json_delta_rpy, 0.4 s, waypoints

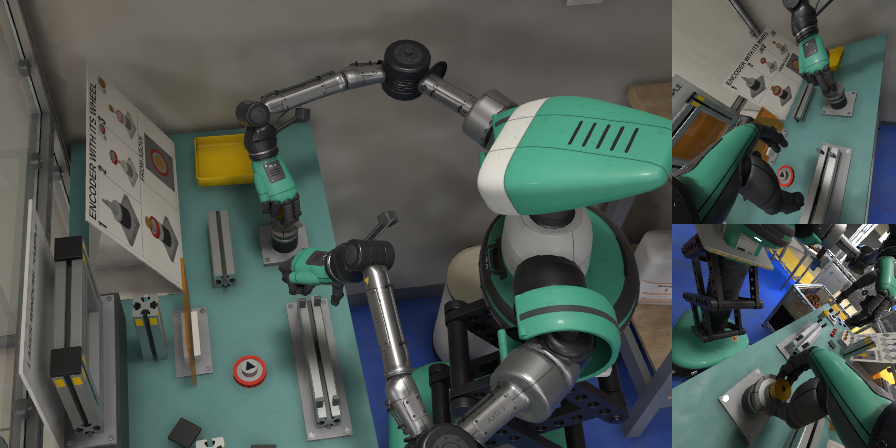R 512 -181 112, 2 0 -100, -51 86 -1, 23, tips 16 27 124, 24 67 125, 6 64 125, -10 43 56, -22 41 51. L 440 64 204, 0 0 -100, -87 50 0, 68, tips 15 -5 124, 24 -88 126, 6 -89 126, -10 -40 66, -22 -39 60. Base. Camera 437 942 1502, -2 -62 -78, -100 -2 4

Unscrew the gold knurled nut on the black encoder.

{"right": {"position": {"x": -0.7, "y": 1.6, "z": 0.9}, "rotation": {"roll": -0.4, "pitch": 1.0, "yaw": 53.0}, "grip": 0.09, "thumb": {"thumb_x": -1.0, "thumb_y": 10.9, "thumb_z": -3.0}, "index": {"index_x": -0.6, "index_y": -5.6, "index_z": -1.8}, "middle": {"middle_x": 0.0, "middle_y": -2.6, "middle_z": -1.7}, "ring": {"ring_x": -0.1, "ring_y": 0.2, "ring_z": -0.1}, "little": {"little_x": 0.7, "little_y": -0.8, "little_z": 0.7}}, "left": {"position": {"x": -0.6, "y": 0.3, "z": 0.1}, "rotation": {"roll": -0.1, "pitch": 0.0, "yaw": 0.0}, "thumb": {"thumb_x": 0.1, "thumb_y": 0.3, "thumb_z": 0.0}, "index": {"index_x": 0.2, "index_y": 0.5, "index_z": 0.0}, "middle": {"middle_x": 0.0, "middle_y": -0.6, "middle_z": -0.5}, "ring": {"ring_x": 0.2, "ring_y": -0.1, "ring_z": 0.4}, "little": {"little_x": 1.1, "little_y": 0.0, "little_z": 0.0}}, "base": {"forward": 0.0, "left": -0.1, "turn_left": 0.0}}
